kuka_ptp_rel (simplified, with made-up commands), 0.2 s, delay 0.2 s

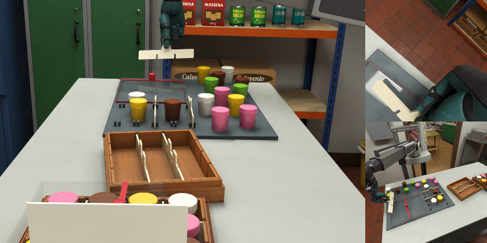R joints 31 98 298 1 -98 60, 727 -359 1002, 0 61 -79, 0 -79 -61, 0, tips 15 39 122, 23 54 121, 6 51 123, -8 29 64, -17 31 57. Torso joints 621. Base. Camera 753 1011 1240, -6 -94 -33, -100 5 3

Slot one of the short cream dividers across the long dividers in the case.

PTP_REL {A1 -4.67, A2 0.55, A3 -23.9, A4 -2.83, A5 0.86, A6 2.93}
